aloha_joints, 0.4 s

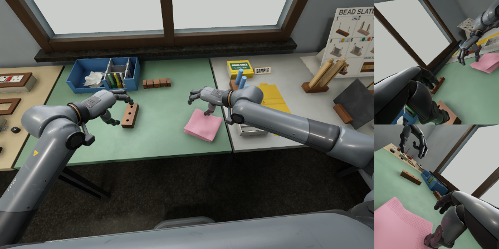R joints 29 60 -53 110 60 -18 -2, 578 -99 818, 26 32 -91, 57 72 41, 64, tips 17 7 124, 27 86 125, 6 87 125, -13 40 66. L joints -8 41 -9 135 43 -50 0, 507 181 907, 33 -23 -91, -75 52 -40, 64, tips 17 -6 123, 27 -87 125, 6 -87 125, -13 -40 67. Torso joints 620. Base. Camera 121 -7 1364, 56 -5 -83, -9 -100 0
[-0.143, 0.719, -0.165, 2.362, 0.742, -0.876, -0.008, 0.67, 0.017, -0.006, 0.123, 0.027, -0.087, 0.125, 0.006, -0.087, 0.125, -0.013, -0.040, 0.067, 0.501, 1.040, -0.930, 1.915, 1.039, -0.312, -0.027, 0.66, 0.017, 0.007, 0.124, 0.027, 0.086, 0.125, 0.006, 0.087, 0.125, -0.013, 0.040, 0.066, 0.620, 0.000, 0.000, 0.000]

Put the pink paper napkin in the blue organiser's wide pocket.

[-0.139, 0.719, -0.166, 2.357, 0.745, -0.876, -0.009, 0.67, 0.017, -0.006, 0.123, 0.027, -0.087, 0.125, 0.006, -0.087, 0.125, -0.013, -0.040, 0.066, 0.511, 0.975, -0.935, 1.869, 1.000, -0.329, -0.017, 0.66, 0.017, 0.006, 0.124, 0.027, 0.087, 0.125, 0.006, 0.087, 0.125, -0.013, 0.040, 0.067, 0.620, 0.000, 0.000, 0.000]
